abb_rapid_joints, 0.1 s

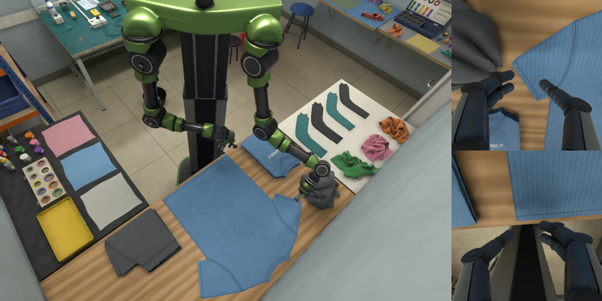R joints -76 -12 104 34 -69 121, 107 128 906, 0 0 -100, 64 -77 0, 40, tips 0 -29 145, 12 28 146, -12 28 146. L joints 52 12 78 39 -96 72, 417 537 904, 8 7 -99, 57 -82 -1, 40, tips 0 29 146, 12 -28 146, -12 -28 146. Torso joints 789. Base. Camera 919 18 2160, -54 7 -84, 3 100 7
T_ROB_R: MoveAbsJ [-76.3,-12.0,103.8,33.6,-69.0,120.7], vmax, fine, tool0;
T_ROB_R: g_MoveTo 40.1;
T_ROB_R: Set_thumb [0.0,-29.2,145.1];
T_ROB_R: Set_index [11.5,28.0,146.1];
T_ROB_R: Set_middle [-11.5,28.0,146.1];
T_ROB_L: MoveAbsJ [52.1,11.5,77.6,39.2,-95.9,72.2], vmax, fine, tool0;
T_ROB_L: g_MoveTo 40.4;
T_ROB_L: Set_thumb [0.0,29.4,145.6];
T_ROB_L: Set_index [11.5,-28.1,146.3];
T_ROB_L: Set_middle [-11.5,-28.1,146.3];
Set_torso [789.1];
Set_base [0.0,0.0,0.0];

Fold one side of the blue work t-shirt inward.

T_ROB_R: MoveAbsJ [-76.4,-11.9,103.1,33.7,-68.4,120.5], vmax, fine, tool0;
T_ROB_R: g_MoveTo 40.3;
T_ROB_R: Set_thumb [0.0,-29.5,145.2];
T_ROB_L: MoveAbsJ [52.2,11.5,77.0,39.1,-95.4,71.7], vmax, fine, tool0;
T_ROB_L: g_MoveTo 41.0;
T_ROB_L: Set_thumb [0.0,29.7,145.6];
T_ROB_L: Set_index [11.5,-28.7,146.3];
T_ROB_L: Set_middle [-11.5,-28.7,146.3];
Set_torso [764.3];
Set_base [0.0,0.2,0.0];
